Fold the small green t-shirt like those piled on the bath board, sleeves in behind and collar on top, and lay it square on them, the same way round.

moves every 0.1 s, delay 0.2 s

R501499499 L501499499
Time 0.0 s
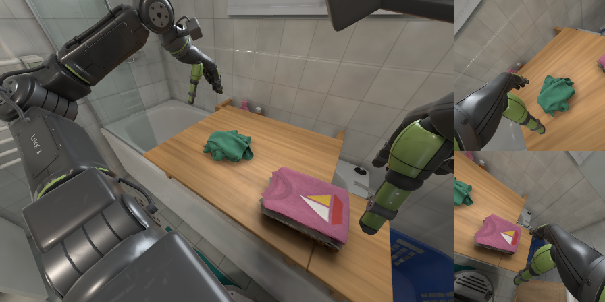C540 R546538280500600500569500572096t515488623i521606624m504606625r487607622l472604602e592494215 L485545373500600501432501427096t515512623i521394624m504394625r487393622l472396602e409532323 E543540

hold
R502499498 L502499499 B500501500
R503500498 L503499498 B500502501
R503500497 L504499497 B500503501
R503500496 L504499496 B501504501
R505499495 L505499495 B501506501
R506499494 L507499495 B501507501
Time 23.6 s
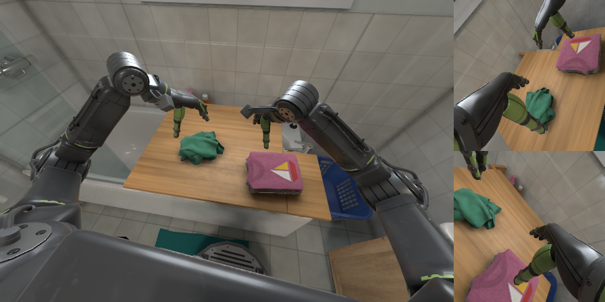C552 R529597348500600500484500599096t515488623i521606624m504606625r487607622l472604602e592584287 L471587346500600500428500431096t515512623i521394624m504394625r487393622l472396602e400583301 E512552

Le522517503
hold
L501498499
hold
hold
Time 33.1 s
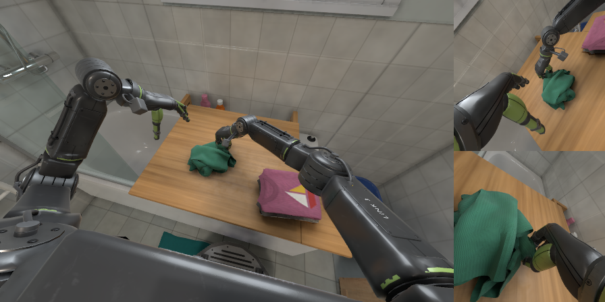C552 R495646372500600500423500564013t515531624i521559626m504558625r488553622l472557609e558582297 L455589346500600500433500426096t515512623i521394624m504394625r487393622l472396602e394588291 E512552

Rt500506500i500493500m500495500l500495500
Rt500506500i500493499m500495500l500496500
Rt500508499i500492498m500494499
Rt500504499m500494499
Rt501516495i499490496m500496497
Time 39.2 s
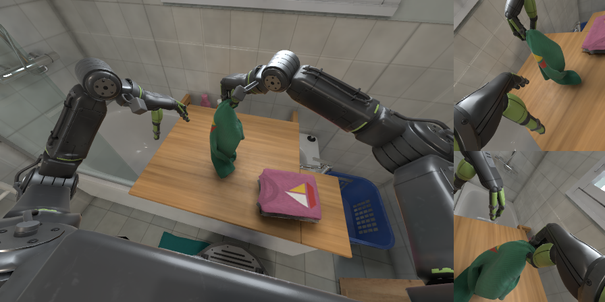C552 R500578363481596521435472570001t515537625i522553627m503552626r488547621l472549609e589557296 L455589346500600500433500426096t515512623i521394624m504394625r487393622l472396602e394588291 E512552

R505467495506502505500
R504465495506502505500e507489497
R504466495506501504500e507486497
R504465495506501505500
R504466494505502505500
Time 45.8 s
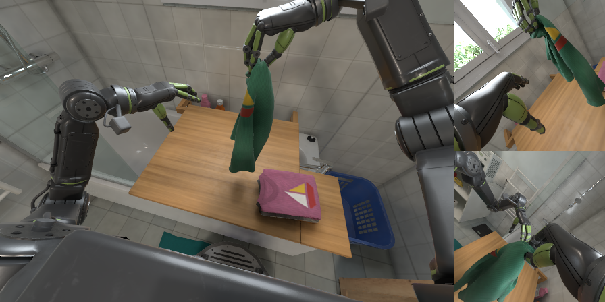C552 R516542345465594499407465492000t517537625i522553627m503552626r488547621l472549609e587546297 L468574346539586533435551443096t515512623i521394624m504394625r487393622l472396602e399603282 E512552

R504500495500492498500 L505495498503501497500
R503500496499495498500 L503496498502501498500
hold
hold
hold
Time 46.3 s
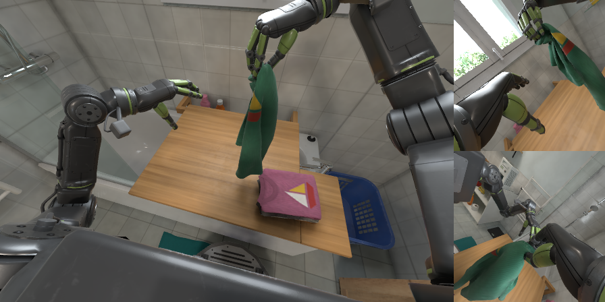C552 R518543343470595493407469479000t517537625i522553627m503551626r488547621l472549609e584544298 L470572345544582537437557447096t515512623i521394624m504394625r487393622l472396602e401604281 E512552

hold
hold
hold
hold
hold
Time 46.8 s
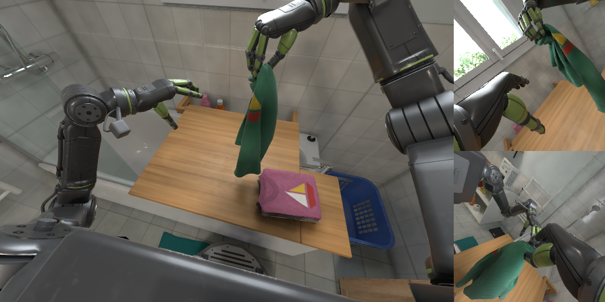C552 R518543343470595493407469479000t517537625i522553627m503551626r488547621l472549609e584544298 L470572345544582537437557447096t515512623i521394624m504394625r487393622l472396602e401605281 E512552

hold
hold
hold
hold
hold
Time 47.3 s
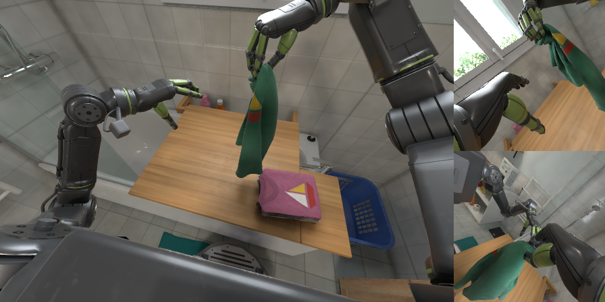C552 R518543343470595493407469479000t517537625i522553627m503551626r488547621l472549609e584544298 L470572345544582536437557447096t515512623i521394624m504394625r487393622l472396602e401605281 E512552

hold
hold
hold
hold
L502499499t500499500i500501500m500501500r500501500
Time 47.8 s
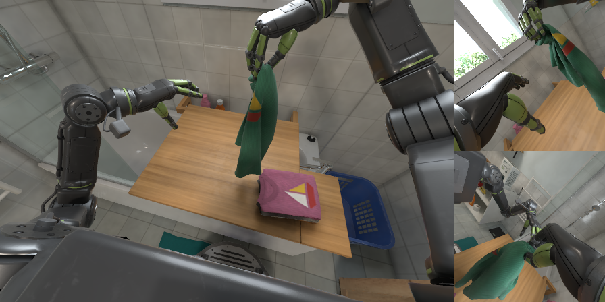C552 R518543343470595493407469479000t517537625i522553627m503551626r488547621l472549609e584544298 L470572345544582537437557447096t515512623i521394624m504394625r487393622l472396602e401604281 E512552

L503499501498501500500
L504499503496502499500t500499500i500502501m500501500r500503500l500502501
L506499506493503498500t500499501m500502500r500502500
L508499509490504498500t500497501i500503501m500504500r500504500l500503502
L511499511488505498500
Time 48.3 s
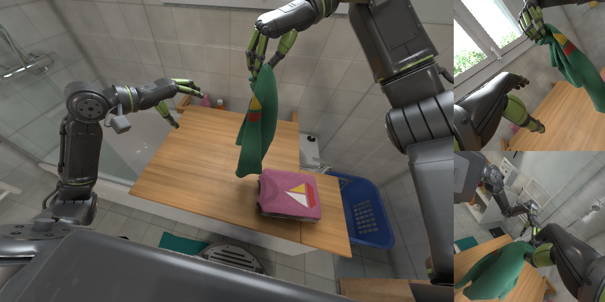C552 R518543343470595493407469479000t517537625i522553627m503551626r488547621l472549609e584544299 L471572346545583532437555446096t515511623i521396625m504395625r488395622l472397603e401604283 E512552

L512500512487506498500t500495501i500505500m500505500r500504500
L513501511486506498500t500494502i500503501m500501501r500503500l500502501
L514500510486506497500t500485503i500508501m500504500r500505500l500504502
L515500509486506497500t500497500i500503500m500504500
L515501509486506497500r500505500
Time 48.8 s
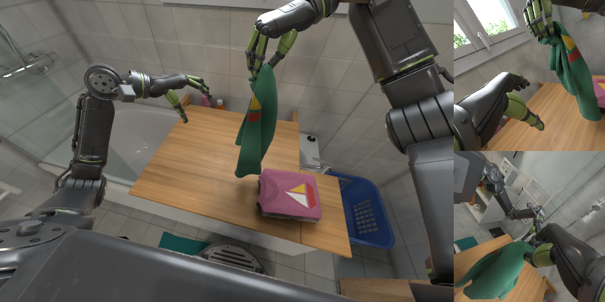C552 R518543343470595493407469479000t517537625i522553627m503551626r488547621l472549609e584544298 L478573352552586504433543440087t515503626i521402626m504400626r488401622l472401605e407598296 E512552

L514501508486505498500i500500499m500504500l500502501
L515501507486505497500t500497499i500503500m500505500r500504500l500502501
L515501506486506497500t499501499m500505500r500503500l501503501
L516502505486506497500t500498499i500504500m500505500r500505500l501504502
L516502505486504497500t500498500m500504500
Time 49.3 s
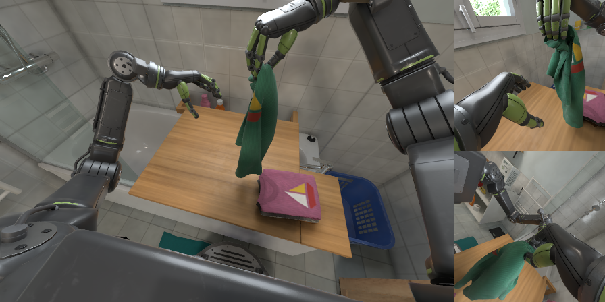C552 R518543342470595493407469479000t517537625i522553627m503551626r488547621l472549609e584544298 L485574356555581478429532438079t515500625i521407626m504407625r488407622l472404607e414595303 E512552

L516502504485503497500t500492500i500503500m500505500r500505500l500505502
L517502502485502497500t500496500i500503500
L518503501485502497500t500492500i500503500m500505500r500505500l500506501
L519504501485502496500t500497500i500503500
L519503500485502496500t500497500i500503500m500505500r500505500l500503500
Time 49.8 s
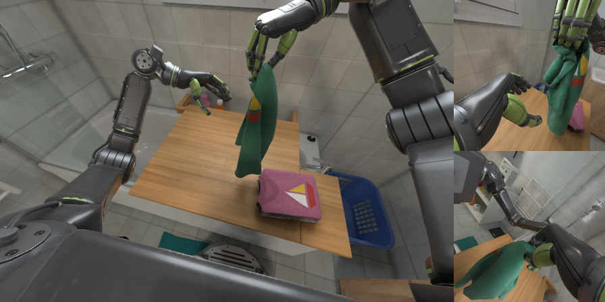C552 R518543342470595493407469479000t517537625i522553627m503551626r488547621l472549609e584544298 L493575358557567453426518436067t515495625i521412626m504413625r488413621l472411609e423592309 E512552

L520503498485501497500t500497500i500503500m500504500l500503500
L521504498486501497500i500504500m500505500r500505500l500504500
L520504497487501497500t500497500l500504500
L517503497489501497500t500497500i500504500m500503500r500503500l500503500
L512502497491501498500t500497500i500504500
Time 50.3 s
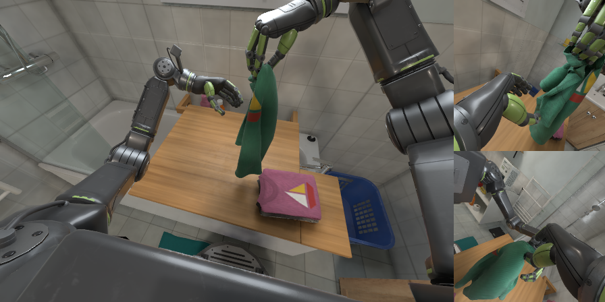C552 R518543342470595493407469479000t517537625i522553627m503551626r488547621l472549609e584544298 L504577357559546434424504435056t515489625i521417626m504421625r488420622l473418609e433594312 E512552

L508501497494501499500t500496500i500504500
L505499497497501499500i500502500m500501500
L502499498t500488498i500506499m500504499
Lt500496499i500503499m500501499
Lt500501500i500501500m500499500
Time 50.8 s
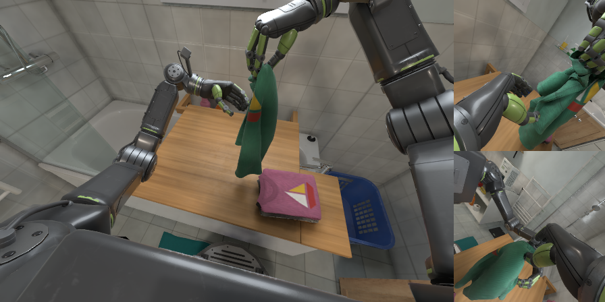C552 R518543342470595493407469479000t517537625i522553627m503551626r488547621l472549609e584544298 L508578356559537429423500436046t515483625i521422626m504423625r488421622l473420610e437594312 E512552

hold
hold
L502500497t500501500
L504501495t500499500i500501500r500501500l500501500
L507502491m500501500
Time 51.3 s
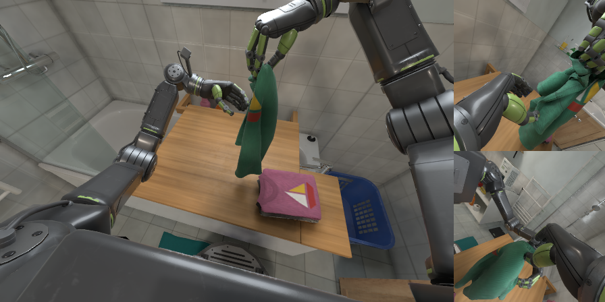C552 R518543342470595493407469479000t517537625i522553627m503551626r488547621l472549609e584544298 L509578356559537429423500436046t515484624i521423626m504422625r488421622l473420610e437594312 E512552

L508503489m499500500r500502500l500502500
L510504487t500495500i500503500m500502500
L512504486t500499500i500501500m499500500r500502500l500502500
L512504485t500494499i500504499m500502499
L512505486t499500500i500501500m500502500r500502500
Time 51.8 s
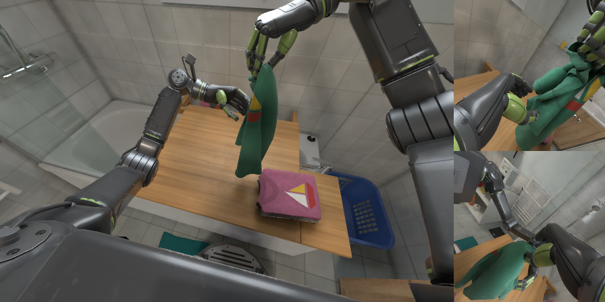C552 R518543342470595493407469479000t517537625i522553627m503551626r488547621l472549609e584544298 L512580352559538429423500436042t515481624i521425626m504423625r488423622l473422609e437597310 E512552

L511505487
L509504488t500501500m500499500r500502500l500502500
L507502491t500501500m500501500r500501500l500501500
L505501494
L502500496
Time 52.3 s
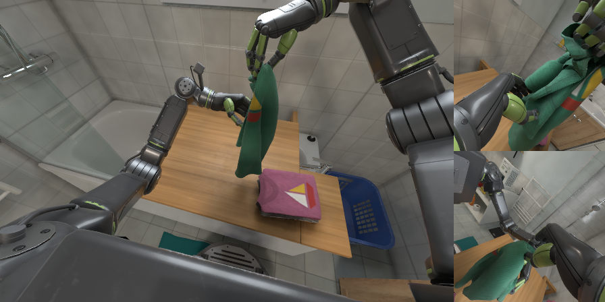C552 R518543342470595493407469479000t517537625i522553627m503551626r488547621l472549609e584544298 L518583345559537429423500436040t515480624i521426626m504425625r488426622l472423609e438602307 E512552

hold
L500499499
hold
hold
hold
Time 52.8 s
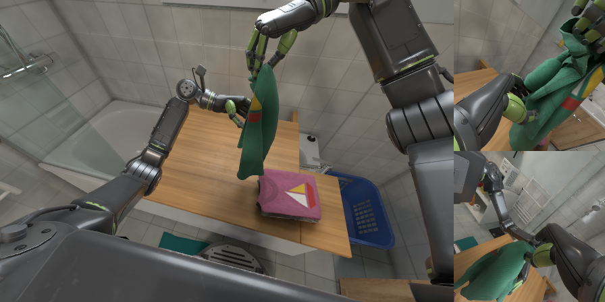C552 R518543342470595493407469479000t517537625i522553627m503551626r488547621l472549609e584544298 L519583344559537429423500436039t515481624i521426626m504426625r488426622l472424609e438603306 E512552

hold
hold
hold
hold
hold
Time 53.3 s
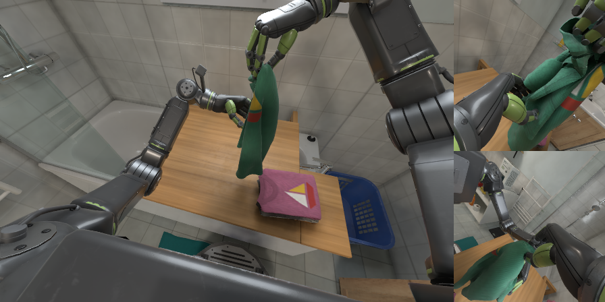C552 R518543342470595493407469479000t517537625i522553627m503551626r488547621l472549609e584544298 L519583345559537429423500436039t515481624i521426626m504426625r488426622l472424609e439603306 E512552

hold
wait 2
Lt500498500i500503500m500502500r500502500l500501500
Lt500490500i500506500m500510500r500505500l500510500
hold
Lt500496500i500506500m500505500r500505500l500504500
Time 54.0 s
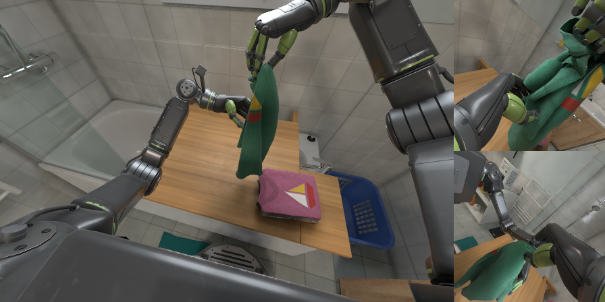C552 R518543342470595493407469479000t517537625i522553627m503551626r488547621l472549609e584544298 L519583345559537429423500436037t515480624i521428626m504427625r488427622l472424610e439603306 E512552

Lt500499500i500503500r500506500l500503500
Lt501486496i500509498m500504499r500508500l500505500
Lt503473490i500514495m500508497
Lt504465484i500518493m501511496r500505500
Lt503475488i499514495m501509497r500503500l500503500
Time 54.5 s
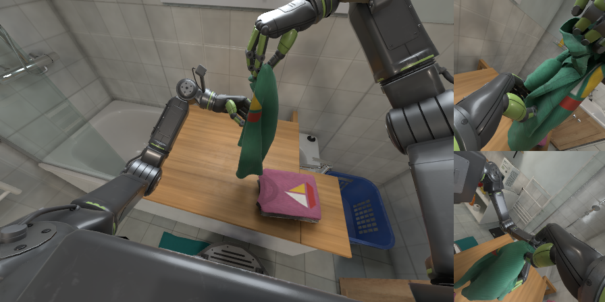C552 R518543342470595493407469479000t517537625i522553627m503551626r488547621l472549609e584544298 L519583345559537429423500436021t515471624i521435625m504435625r488435622l472434610e439603306 E512552

Lr500503500
Li499515495m500505499r500503500l500503500
Lt503479490i500517494m500506499r500504500l500503500
Lt503479489l500503500
Lt503478488i499518493m500507498r500503500l500503500
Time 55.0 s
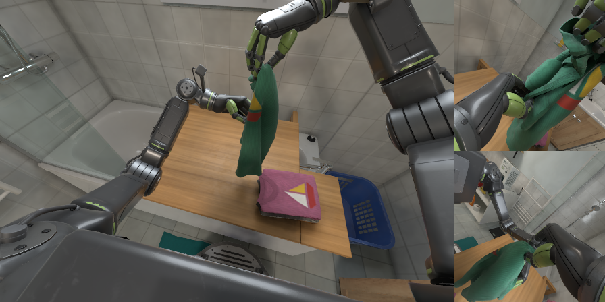C552 R518543342470595493407469479000t517537625i522553627m503551626r488547621l472549609e584544298 L519583345559537429423500436000t516454619i520441624m505443623r488441622l472439610e439603306 E512552

Lt503478488i498519492m500508497r500503500l501503500
hold
Li499520492l500502500
Lt505477488r500501500
hold
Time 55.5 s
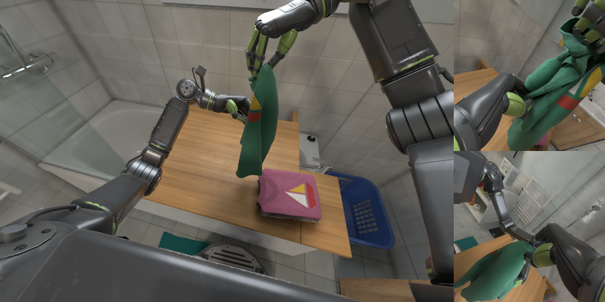C552 R518543342470595493407469479000t517537625i522553627m503551626r488547621l472549609e584544298 L519583345559537429423500436000t515453620i519441625m504445623r488446622l473444610e439603306 E512552

Li502521492m501507497r500501500l500501500
L498498500t505476487m501508497r500501500
R501499498500502500500 L495498502502499501500i501522491l501502500
R501499498500504500500 L491497505504499501500m500509496r500502500
R500499498500506500500 L486495507505499502500t504475486i499522491
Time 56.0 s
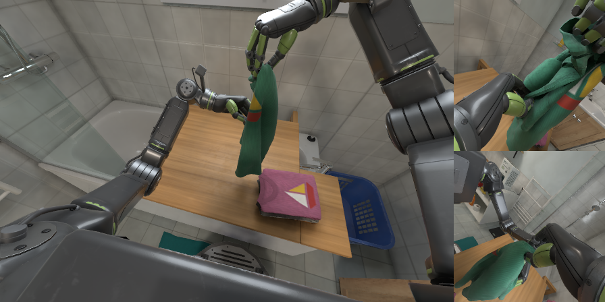C552 R518543342470595493407469479000t517537625i522553627m503551626r488547621l472549609e584544298 L518583345559538429423500436000t516453621i521441626m504445624r488448622l472446610e438602306 E512552

R500498498501508500500 L482493510506499502500
R500498498501509500500 L479492511507499503500
R500499498500510501500 L478490511508498503500i501523490m501509496l500501500
R500499498500510501500 L478490510508498503500
R501499498500510500500e513500493 L479489509508498503500r500501500
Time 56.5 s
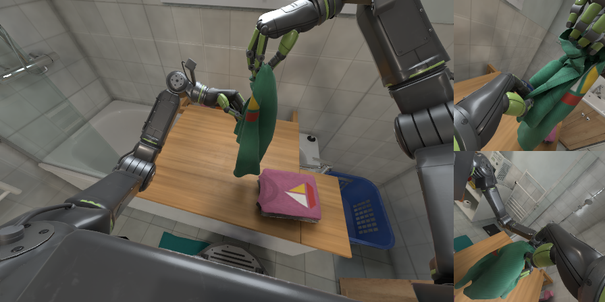C552 R518543342469595497405469490000t517537625i522553627m503551626r488547621l472549609e588546296 L511581350559546434424504435000t515453621i519441626m503446624r488449622l473447610e434599308 E512552

R501499498500510500500 L480488508508498503500t504476486i494520491m501509496l500501500
R501499498500510501500 L480487506509498503500t503476486
R501499498500510501500 L480486505510497504500i492518492r500501500
R501500498500511501500 L481485504511496505500m501510496
R501501497500510501500 L481484503511495505500l500501500
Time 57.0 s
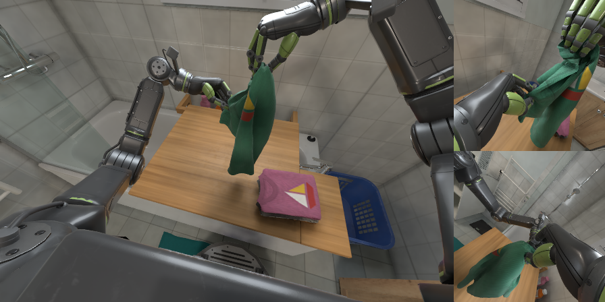C552 R518543342468595503405468508000t516537625i522553627m503551626r488547621l472549609e595547293 L499576355559559444427509433000t517450620i530446625m503447625r488450622l473448610e427594310 E512552

R502502497500510501500 L481482502511495504500
R503502497501510501500 L481480501511496504500t503477486r500501500
R503502497501510501500 L482479499510496505500m502509495
R504502496500510501500 L483479499510496505500i490518492
R503503496500509501500 L484479498510496504500
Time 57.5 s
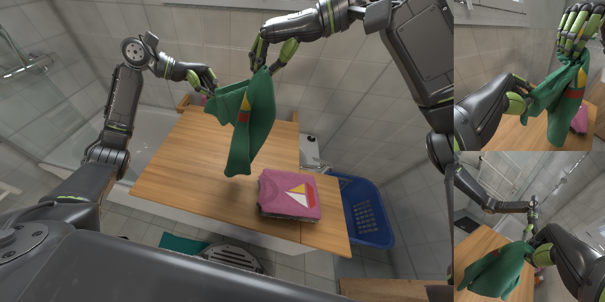C552 R519544342468594509409467526000t516537625i522553627m503551626r488547621l472549609e601549289 L489568358557573463431518430000t517450620i530446625m503448625r488451622l473449610e419589310 E512552

R503503497500508500500 L486481497509496504500
R503502497500507500500 L488484497508497503500t503478487i496523490
R503501498500505501500 L491487497506498502500
R502501498500503500500 L495492498503499501500
R501500499500501500500
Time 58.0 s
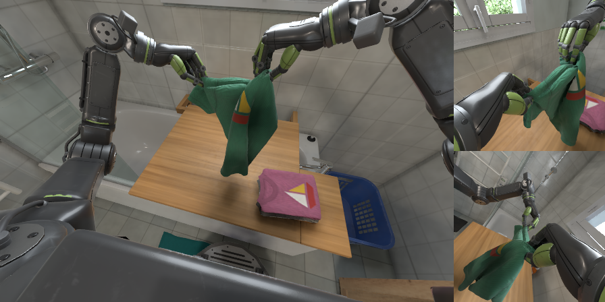C552 R520546342469594515415466540000t516537625i522554627m503551626r488547621l472549609e606549286 L481559358553582480435525428000t516448619i522443626m504447625r488452622l473450610e413583310 E512552

R501498499
L500499499
hold
hold
hold
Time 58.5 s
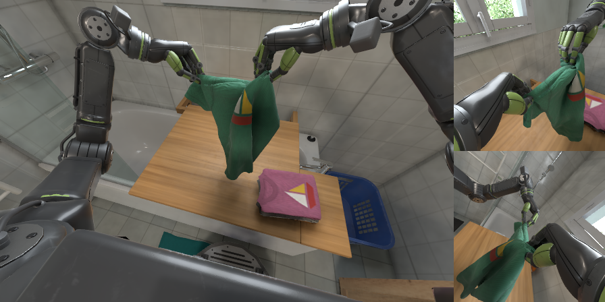C552 R520547342469594515416465543000t516537625i522554627m503551626r488547621l472549609e607550285 L479557358552583483435526428000t516448620i522443626m504447625r488452622l473450610e412582310 E512552

hold
hold
hold
hold
hold
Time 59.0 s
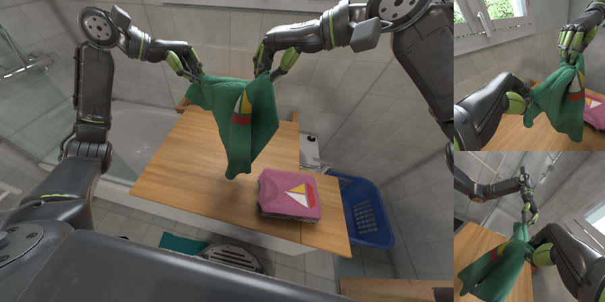C552 R520547342469594516416465543000t516537625i522554627m503551626r488547621l472549609e607550285 L479557358552583483435526428000t516448620i522442626m504447625r488452622l473450610e412582310 E512552

hold
hold
hold
hold
hold
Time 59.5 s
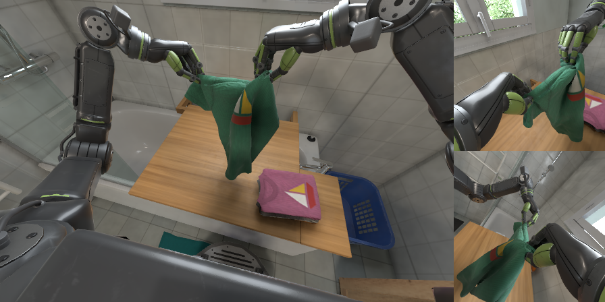C552 R520547342469594516416465543000t516538625i522554627m503551626r488547621l472549609e607550285 L479557358552583483435526428000t516448620i522442626m504447625r488452622l473450610e412582310 E512552

hold
hold
hold
hold
hold
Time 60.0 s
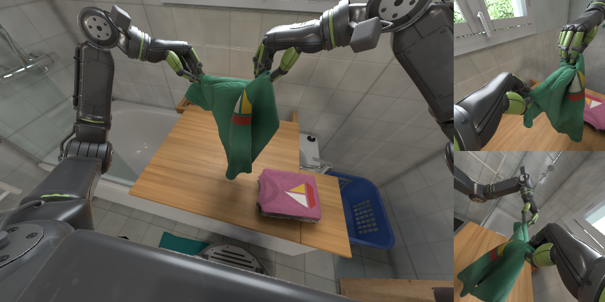C552 R520547342469594516416465543000t516538625i522554627m503551626r488547621l472549609e607550285 L479557358552583483435526428000t516448620i522442626m504447625r488452622l473450610e412582310 E512552

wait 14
R501499498500500499500 L502496498502499501500
R502501498499501499500 L504493498504498501500
R502502499499502498500 L506489497506496501500
R502503499499502497500 L508487497507495501500
R501503499498502497500 L510484496509494502500
R501505500498503497500 L511482496511494502500
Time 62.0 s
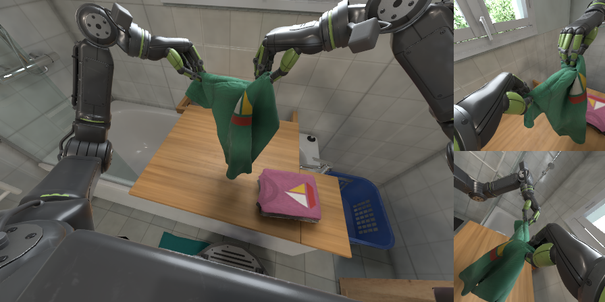C552 R520548342471594515417467544000t516537625i522554627m503551626r488547621l472549609e607549285 L480555358552585489437529428000t516448620i522442626m504447625r488452622l473450610e412581311 E512552

R502505500498503497500 L512480496512493502500
R502505500498503497500e501494499 L512481495511493502500
R501505500498503497500e498493501 L512480495511493502500
R501505500498503496500 L512481495511494503500
R501506499498503496500 L513482495512493503500i498524489m501511495l500501500
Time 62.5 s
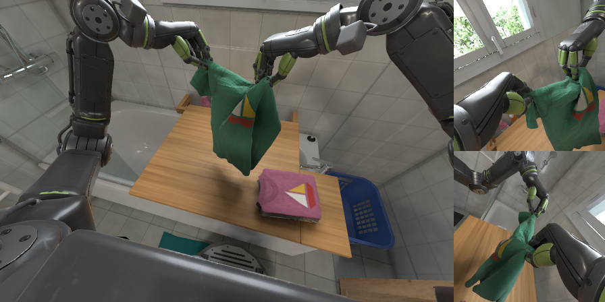C552 R521551342477597513418474550000t516537625i522553627m503551626r488547621l472549609e606547285 L486545357548587514445541427000t516448620i522442627m504447625r488452622l473450610e414576314 E512552

R501503500498504497500 L512480496512493502500
R501506500498503497500 L512482496511493502500
R501505500498503497500 L512482496511493502500t504478487
R501505500498503497500 L511483496510494502500m501511494
R501504500499503497500 L509485496509495502500
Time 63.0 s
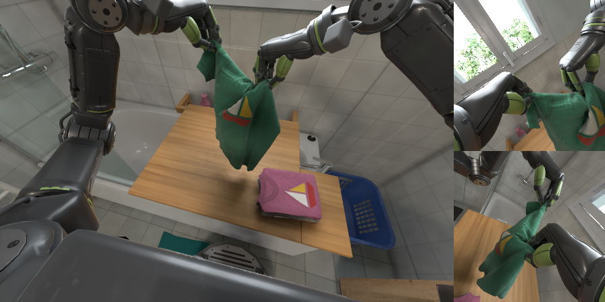C552 R522553343484598510419481556000t516537625i522553627m503551626r488547621l472549609e605544286 L492535357541584535452553430000t516448620i522442627m504447626r488452622l472450610e418570318 E512552

R501503499499502497500 L507489497507496502500
R501502498 L504492498505497501500i498525489
R500501499 L502495498
L501497498r500501500
hold
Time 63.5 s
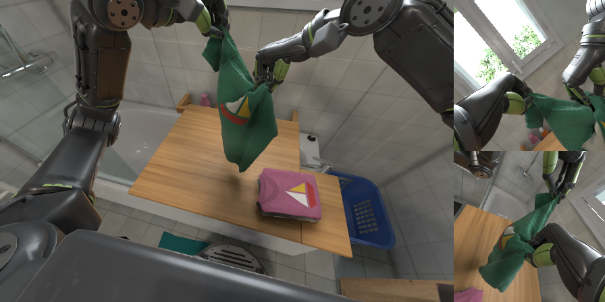C552 R522555343488599509421486559000t516537625i522553627m503551626r488547621l472549609e604543286 L496529356535579550456561434000t516448620i521442627m503447625r488452622l472450610e422565321 E512552

hold
hold
Rt504537481i497476489m502490495r500502501l500501500
Rt502519492i498493497m501504499r498513503l497511503
Rt500489500i499518501m500521501r498531503l498525503
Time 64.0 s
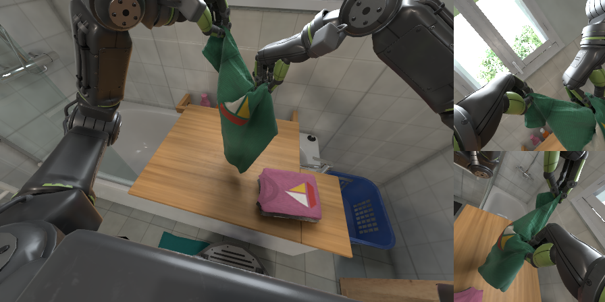C552 R522555343488599509421486559000t516537625i522553627m503551626r488547621l472549609e604543286 L496528356535579551456561435000t516448620i523442627m503447625r488453622l472450610e422565321 E512552

Rt499470500i500532499m500533500r500537500l500535500
Rt499464500i500530498m500529499r500528498
Rt499474499i500521497r502513497l502516497
Rt500491499i500507499m500506499r501504499l502507498
Ri500501500
